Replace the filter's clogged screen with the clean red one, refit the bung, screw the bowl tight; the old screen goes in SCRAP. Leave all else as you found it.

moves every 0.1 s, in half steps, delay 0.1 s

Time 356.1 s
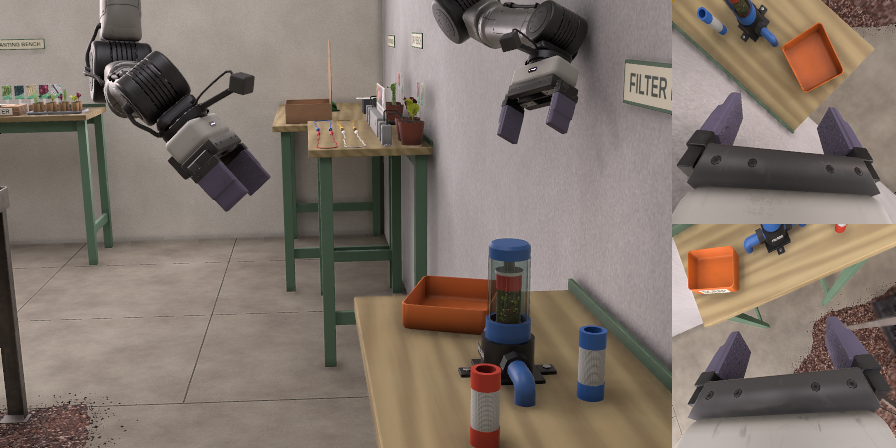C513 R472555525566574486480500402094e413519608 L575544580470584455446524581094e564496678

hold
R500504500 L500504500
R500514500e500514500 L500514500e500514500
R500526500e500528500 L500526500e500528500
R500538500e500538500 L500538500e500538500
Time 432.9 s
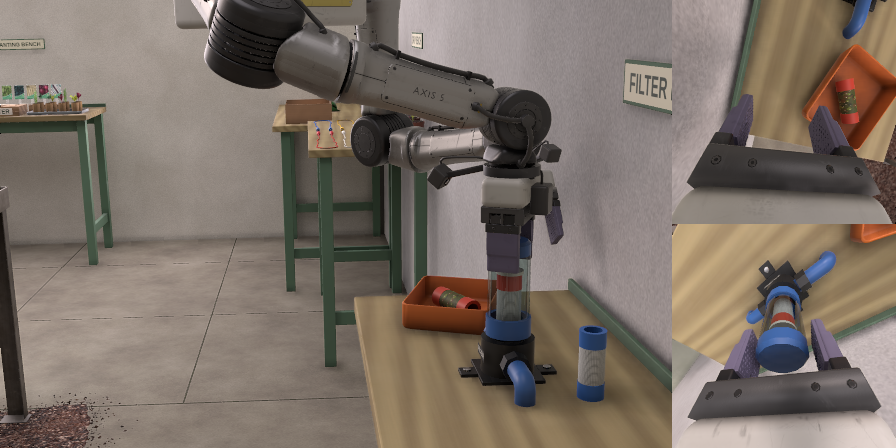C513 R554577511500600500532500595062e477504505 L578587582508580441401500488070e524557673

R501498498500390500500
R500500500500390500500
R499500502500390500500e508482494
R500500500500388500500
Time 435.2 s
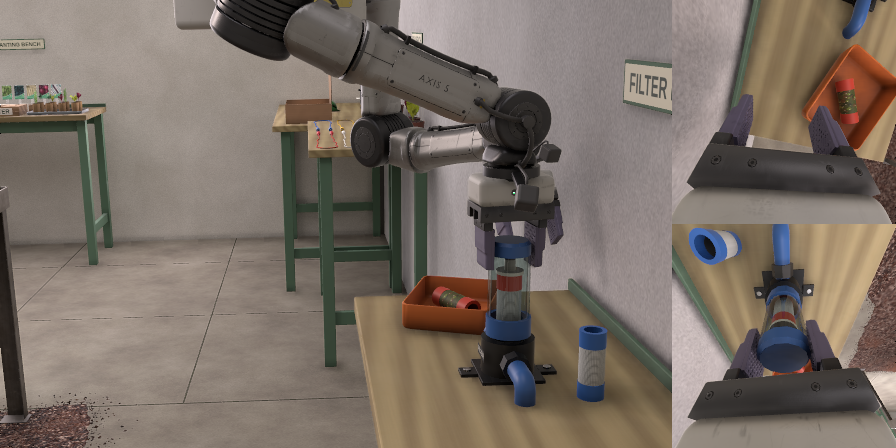C513 R554577511500600500401500488051e480496503 L577588582507580441401500488070e524557673

R500500500500608500500e497508503
R500500500500610500500
R500500500500610500500
R500500500500610500500
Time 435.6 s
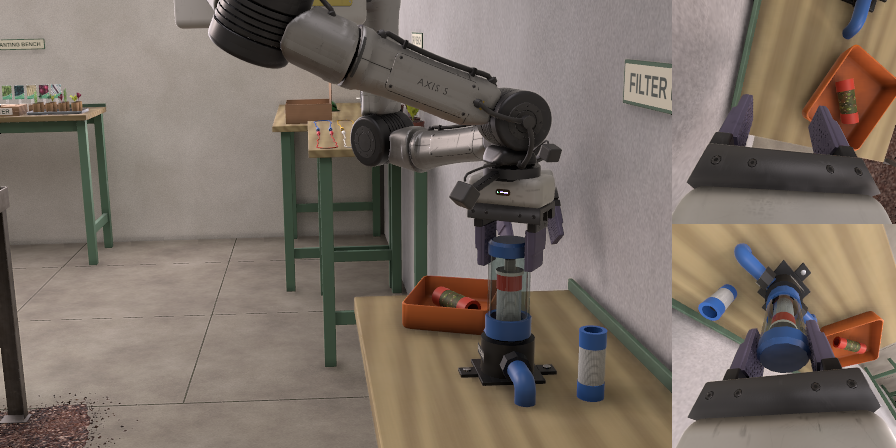C513 R554577511500600500423500563051e479498503 L578587582508580441401500488070e524557673

R500500500500610500500e496510502
R499500502500608500500
R499500502500610500500
R499500502500610500500
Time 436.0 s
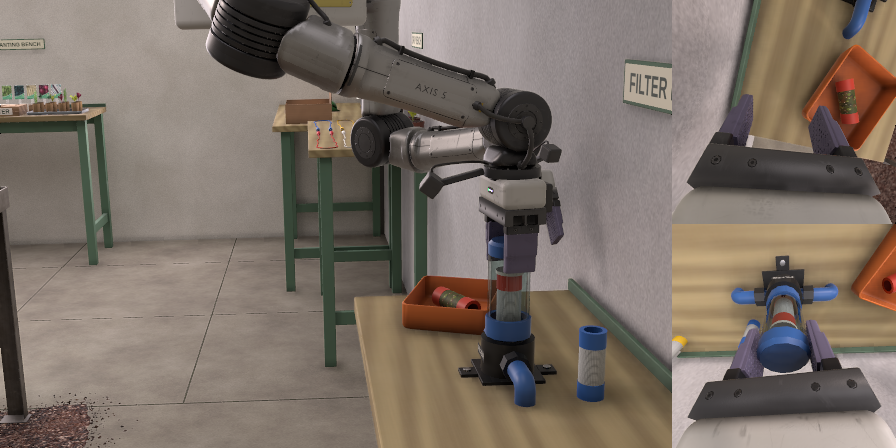C513 R554577511500600500494500600051e478501504 L578587582508580441401500488070e524557673

R499500502500610500500e496512505
R499500502500610500500
R500500503500610500500
R499500504500608500500e495514506
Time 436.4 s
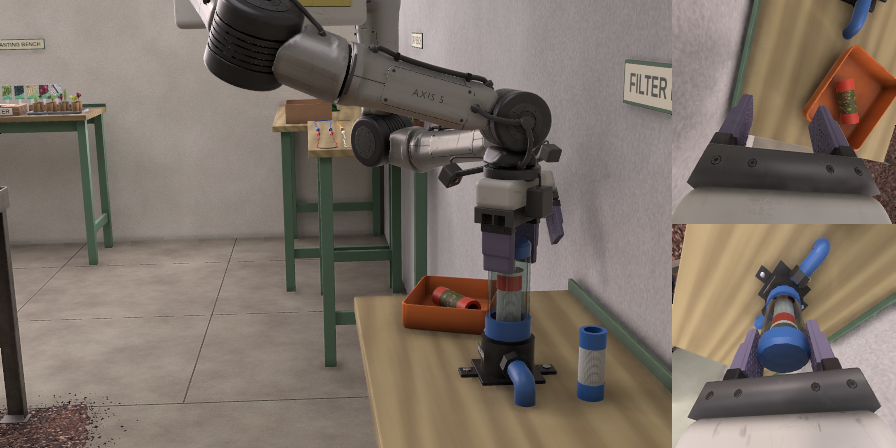C513 R554577511500600500577500564051e476506506 L578587582507580441401500488070e524557673

R499500504500608500500
R499500504500608500500
R500500503500610500500
R502500504500610500500e496516507 L499500502
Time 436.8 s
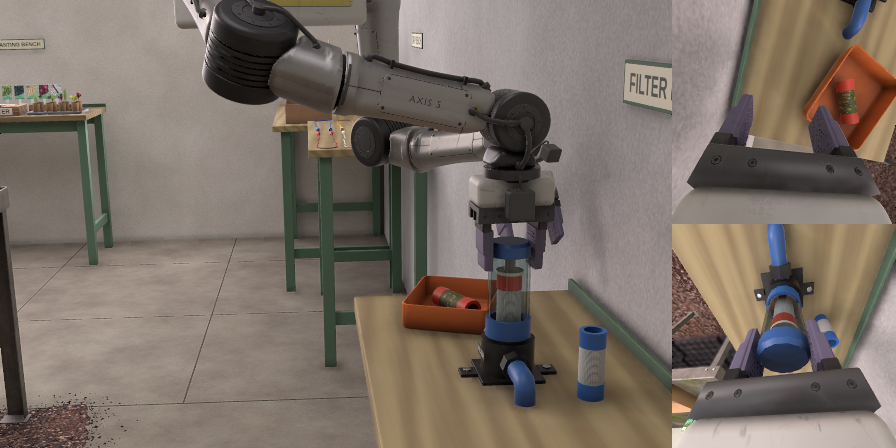C513 R554577511500600500600500498051e475509507 L578587582507580441401500488070e524557673

R502500504500610500500
R502500504500608500500
R502500504500608500500e495518512
R502500504500602500511
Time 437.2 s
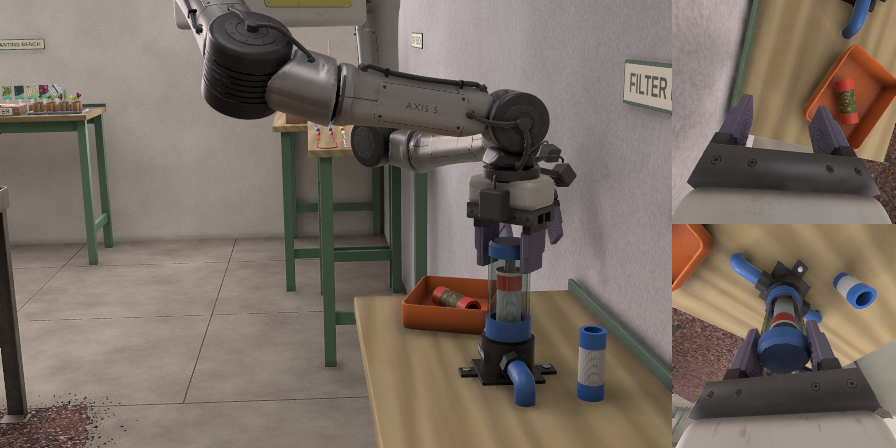C513 R554578511500600500559500419051e474514510 L577587582507580441401500488070e524557673

R503500503500564500500
R503500503500522500500
hold
hold
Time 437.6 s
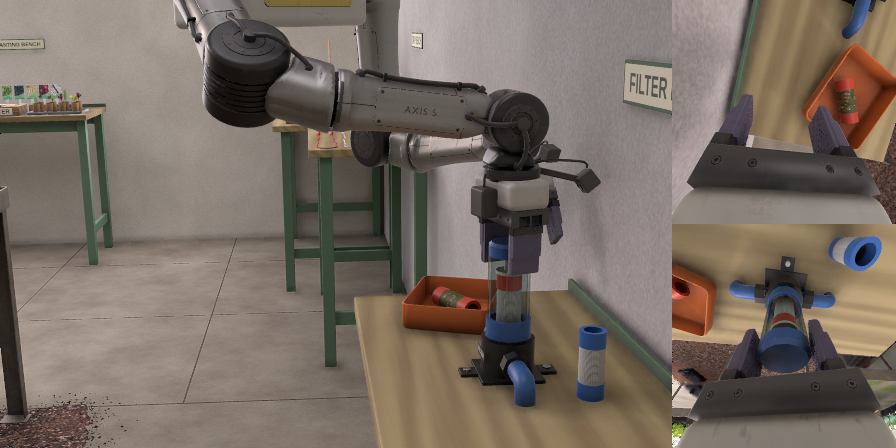C513 R554578511500600500533500406061e474515511 L577587582507580441401500488070e524557673

hold
hold
hold
R500498500500454500500
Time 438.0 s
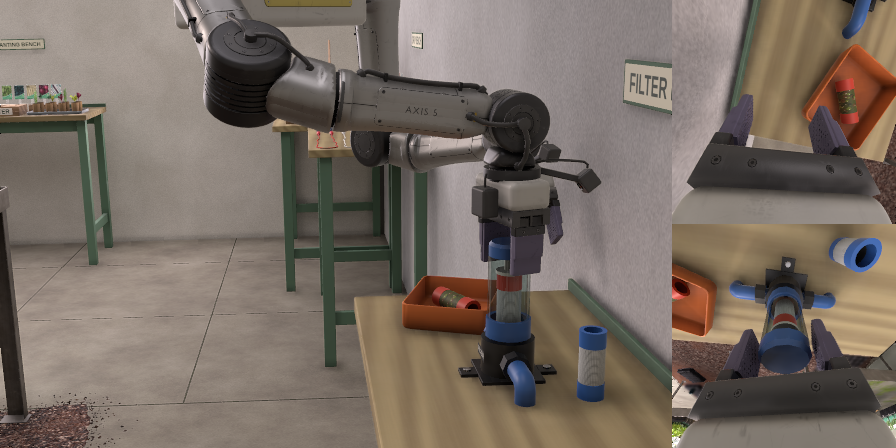C513 R554578511500600500533500406062e474515511 L577587582507580441401500488070e524557673

R500500500500410500500
R500500500500392500500e504476485
R500500500500392500500
R500498500500392500500
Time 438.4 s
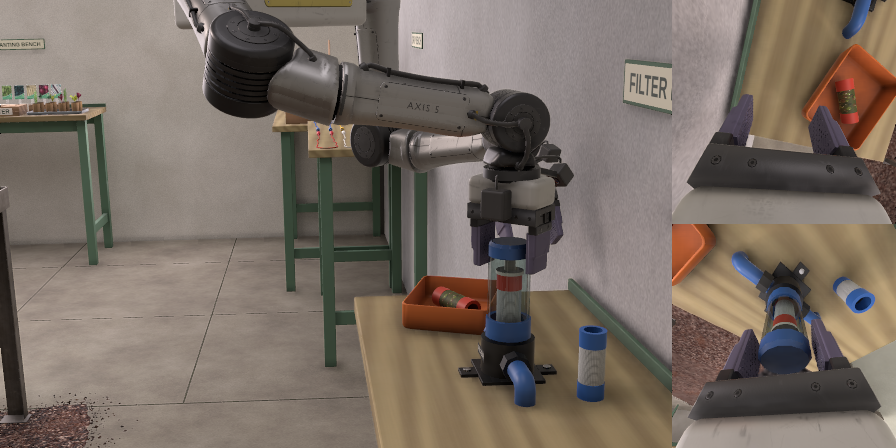C513 R554578511500600500583500444062e474513509 L577587582507580441401500488070e524557673

R500500500500392500500
R500500500502392501500e506478490
R500500500500392500500
R500498500500392500500
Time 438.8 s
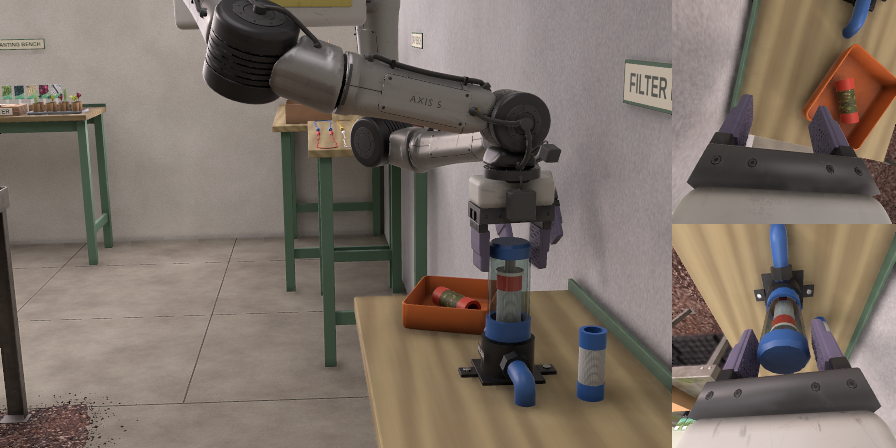C513 R554577511500600500598500522062e476508507 L577587582507580441401500488070e524557673

R500500500500392500500e506480492
R500500500500392500500
R500500500500392500500
R500500500502392501500
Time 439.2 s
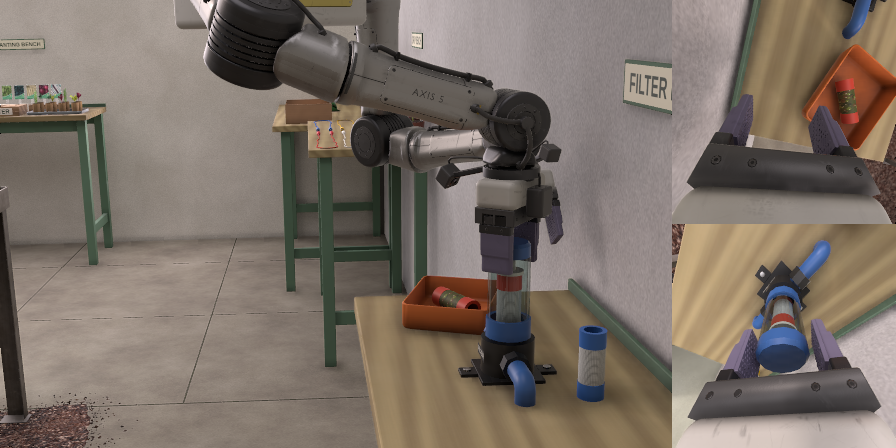C513 R554577511500600500551500586062e477504505 L578587582508580441401500488070e524557673

R500500500500390500500e509482495
R500500500500392500500
R500500500500392500500
R500500500500390500500
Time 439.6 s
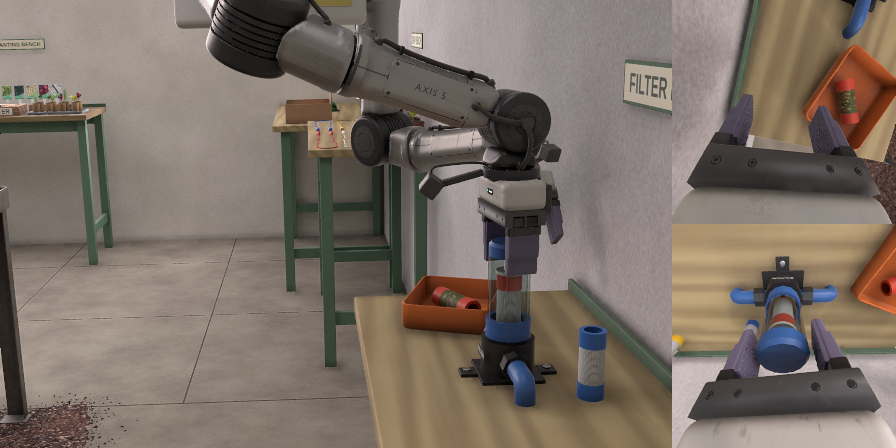C513 R554578511500600500472500596062e478501504 L577587582508580441401500488070e524557673

R500500500500392500500e507484495
R500500500500392500500
R501498498500392500500
R499500502500392500500
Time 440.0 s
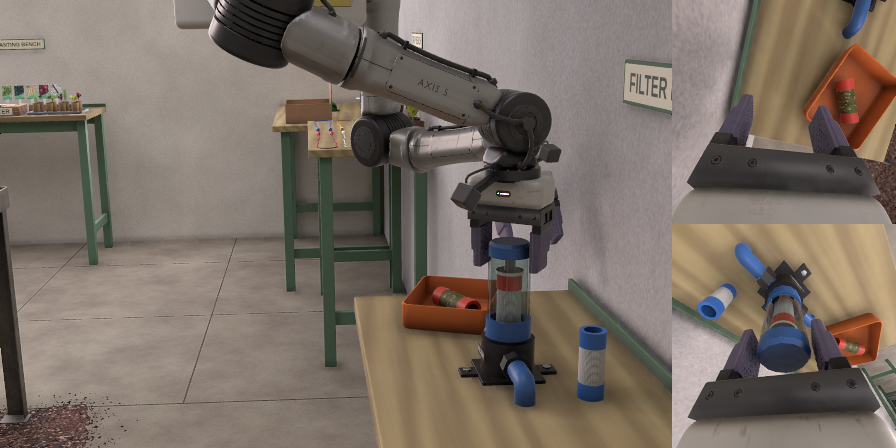C513 R554578511500600500411500545062e479498503 L577587582507580441401500488070e524557673

R500500500500398500500e507486498
R500500500500436500500
hold
R499502502500498500500
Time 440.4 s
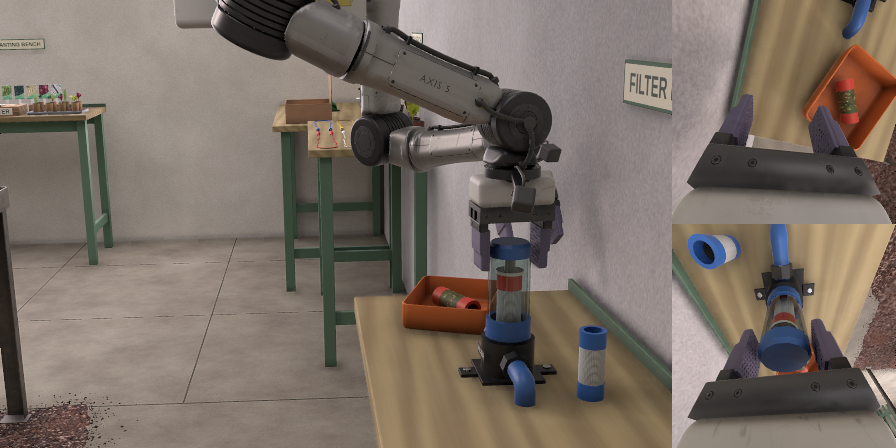C513 R554577511500600500401500487062e481496503 L578587582508580441401500488070e524557673

R500500500500500500478
hold
hold
hold
hold
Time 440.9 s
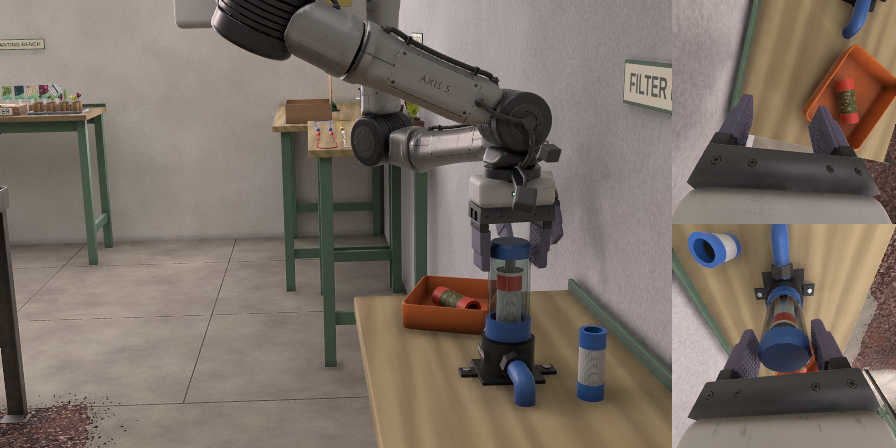C513 R554577511500600500401500487058e481496503 L577587582507580441401500488070e524557673

hold
hold
hold
R502500501500544500500
R502500501500588500500
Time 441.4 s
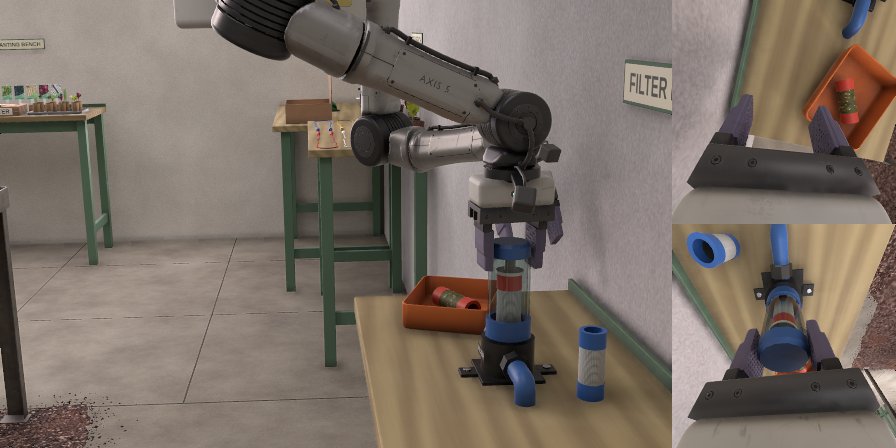C513 R554577511500600500401500487052e481496503 L577587582507580441401500488070e524557673

R502500501500604500500e496510502
R500500500500604500500
R500500500500606500500
R500500500500606500500
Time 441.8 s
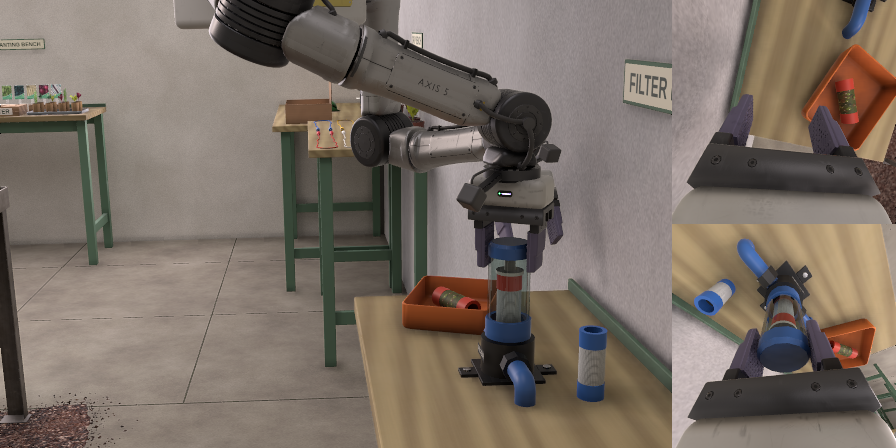C513 R554577511500600500417500555052e479499503 L577587582507580441401500488070e524557673

R499500502500606500500e496508502
R499500502500604500500
R499500502500604500500
R499500502500606500500
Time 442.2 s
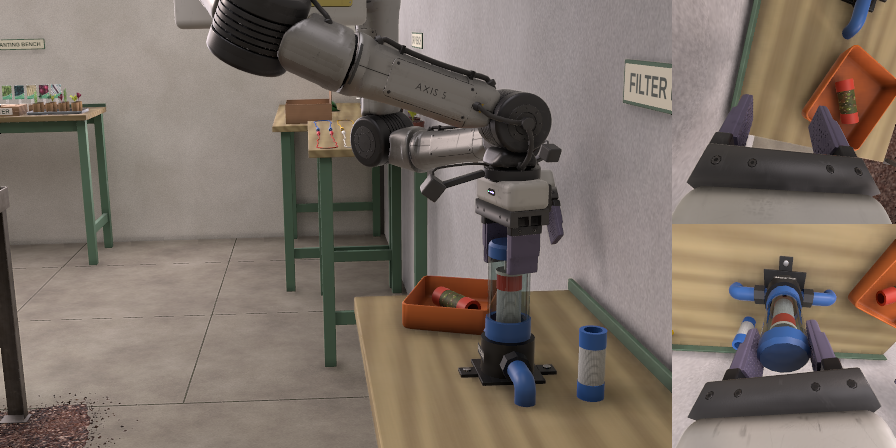C513 R554578511500600500481500598052e478501504 L578587582508580441401500488070e524557673

R499500502500606500500e496512505
R500500503500604500500
R500500503500604500500
R500500503500606500500
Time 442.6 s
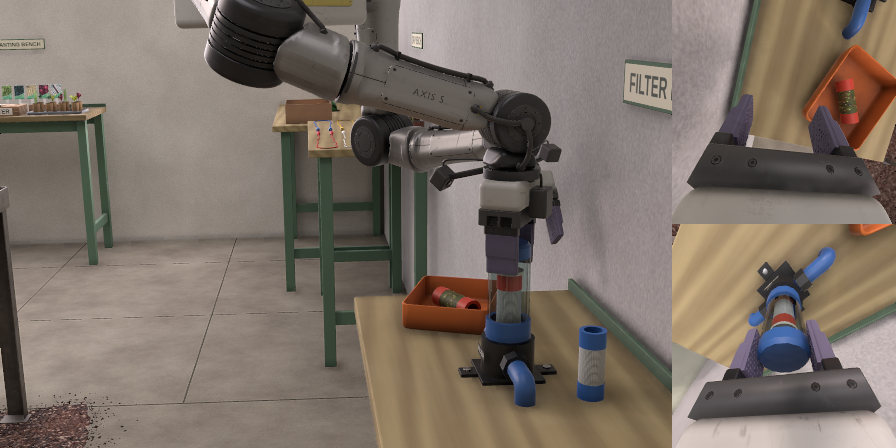C513 R554578511500600500564500577052e476506506 L577587582507580441401500488070e524557673

R500500503500606500500e496514505
R500500503500606500500
R500500503500604500500
R500500503500602500500e496516507
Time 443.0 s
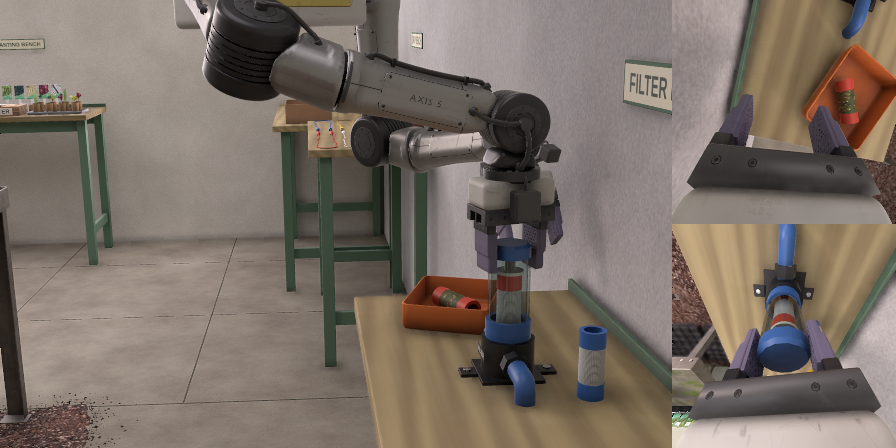C513 R554578511500600500598500517052e475508507 L577587582507580441401500488070e524557673

R500500503500590500500
R500500503500576500500
R502500504500560500500
R502500504500548500500
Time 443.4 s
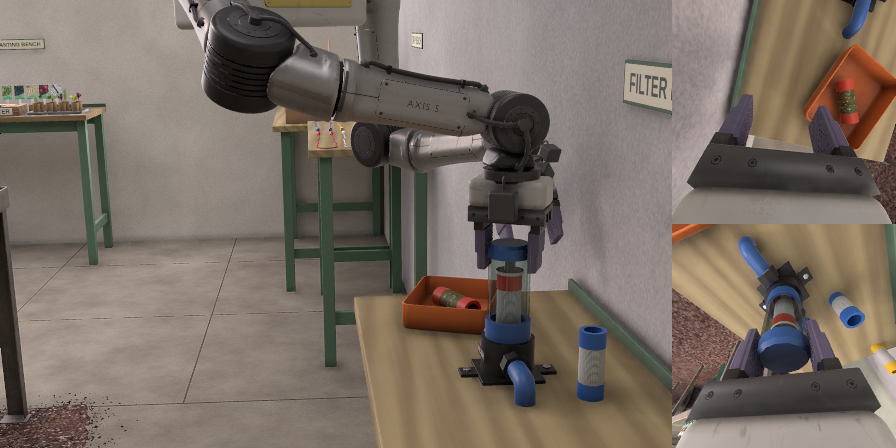C513 R554578511500600500588500452052e474512508 L577587582507580441401500488070e524557673

R502500504500538500500
R502500501500544500500e500502503
R500500500501536498500
hold
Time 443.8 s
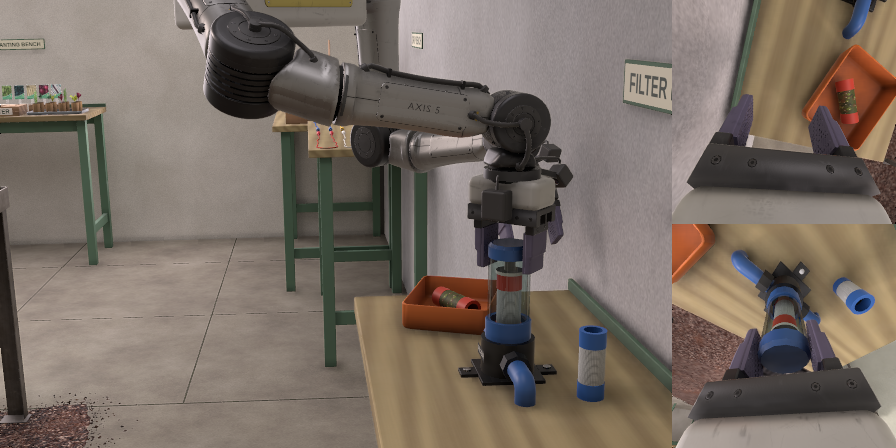C513 R554578511500600499576500435052e475513509 L578587582508580441401500488070e524557673

R498500499
hold
R498500499500516500510
R500500500500510500506
R500498500500502500510
